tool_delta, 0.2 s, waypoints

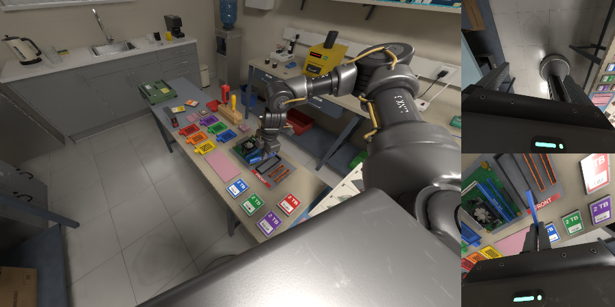R 145 529 429, 0 100 0, 38 0 -92, 5. L -549 262 157, 0 100 0, 92 0 39, 110. Base. Camera 700, 0 77 64, 100 0 0

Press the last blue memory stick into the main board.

R516468524500500490495 L500501500 B500500500
